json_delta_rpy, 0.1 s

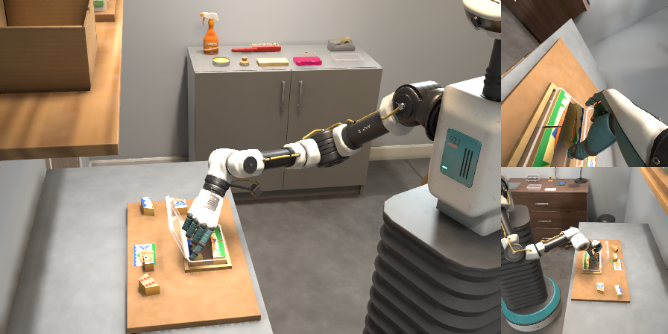R 494 -405 62, 39 -15 -91, 55 83 10, 61, tips 15 -5 124, 15 98 125, 6 44 74, -10 40 66, -22 39 60. Base. Camera 1057 676 952, -49 -73 -48, -84 54 4

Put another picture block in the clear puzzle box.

{"arm": {"position": {"x": -3.2, "y": -1.9, "z": 2.6}, "rotation": {"roll": 0.4, "pitch": 0.4, "yaw": -2.0}, "grip": 0.49, "thumb": {"thumb_x": 0.0, "thumb_y": 3.0, "thumb_z": 0.5}, "index": {"index_x": 0.0, "index_y": -2.5, "index_z": 0.5}}}
